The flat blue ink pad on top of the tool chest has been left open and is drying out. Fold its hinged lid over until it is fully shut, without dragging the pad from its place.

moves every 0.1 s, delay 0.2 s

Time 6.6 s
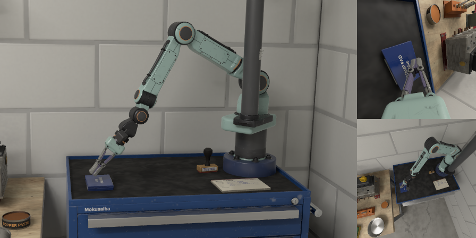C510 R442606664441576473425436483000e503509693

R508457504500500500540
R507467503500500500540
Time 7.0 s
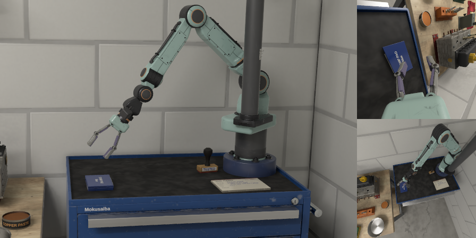C510 R445593665441576473425436483055e509500696

hold
hold
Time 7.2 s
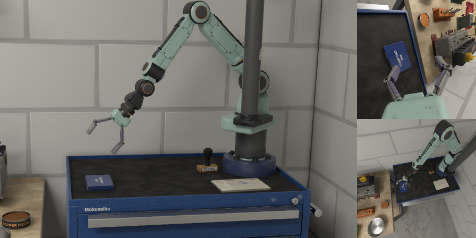C510 R446589666441576473425436483089e512497698

hold
hold
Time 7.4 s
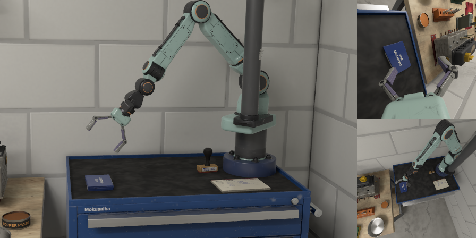C510 R446589666441576473425436483092e512497698

hold
hold
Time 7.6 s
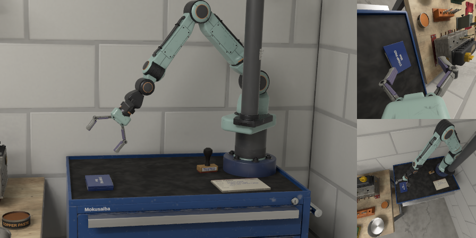C510 R446589666441576473425436483092e512497698

hold
hold
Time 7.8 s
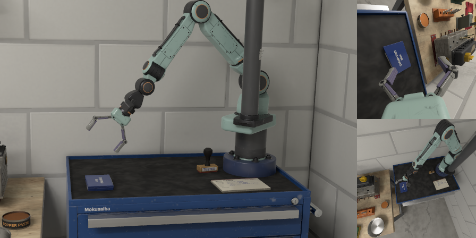C510 R446589666441576473426436483092e512497698

hold
hold
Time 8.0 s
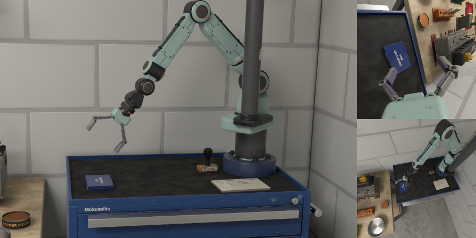C510 R446589666441576473426436483092e512497698

done
